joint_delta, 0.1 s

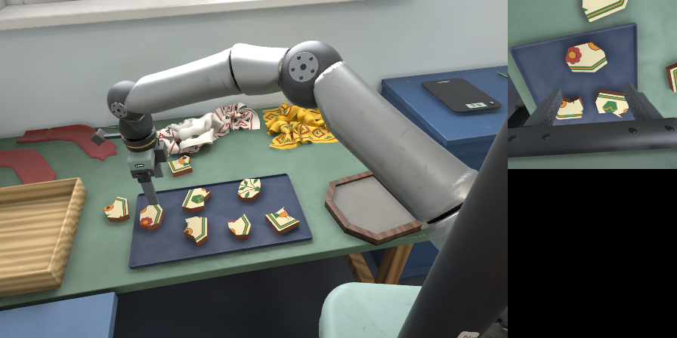R joints -42 62 43 61 -40 73 -18, 356 590 108, 1 -3 -100, 98 17 0, 85. Torso joints 455. Base. Camera -227 289 650, 77 9 -63, 9 -100 -3

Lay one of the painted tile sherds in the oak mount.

R489548525479457481389500 B500500500
